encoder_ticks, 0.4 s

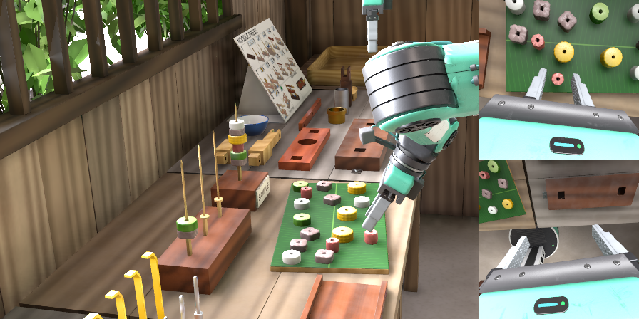R joints 104 72 -85 117 -78 104 -134, 471 -381 310, 0 0 -100, 0 -100 0, 110. L joints 92 30 -120 129 41 -73 -73, 474 89 62, 49 -5 -87, -12 -99 -1, 43. Torso joints 594. Camera 476 1330 608, 18 -93 -32, -98 -17 -6
3227,2872,1077,3379,1159,3228,526,110,3092,2389,684,3521,2512,1214,1214,43,594

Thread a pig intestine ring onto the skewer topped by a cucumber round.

3227,2872,1077,3380,1159,3228,526,110,3059,2382,668,3496,2474,1224,1221,37,594
